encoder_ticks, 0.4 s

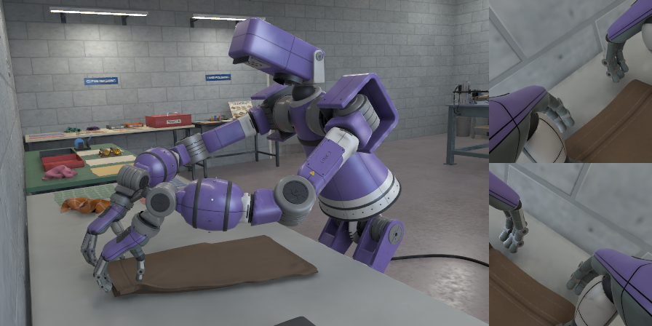R joints 96 22 -77 62 55 -49 39, 688 -70 837, -2 14 -99, 99 16 0, 52, tips 15 13 124, 21 80 125, 4 81 126, -13 82 122. L joints 80 16 -43 63 39 -61 18, 680 72 835, -3 -14 -99, -97 23 0, 52, tips 15 -13 124, 21 -80 125, 4 -80 125, -13 -81 122. Torso joints 409. Base. Camera 832 980 1257, -47 -87 -18, -88 48 -5
3140,2301,1172,2755,2668,1489,2489,52,15,13,124,21,80,125,4,81,126,-13,82,122,2964,2225,1557,2770,2491,1349,2256,52,15,-13,124,21,-80,125,4,-80,125,-13,-81,122,409,0,0,2048

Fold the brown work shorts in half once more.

3135,2298,1172,2749,2666,1495,2489,52,15,13,124,21,81,125,4,81,125,-13,82,122,2970,2202,1552,2735,2481,1367,2254,52,15,-13,124,21,-80,125,4,-80,125,-13,-81,122,409,0,0,2048
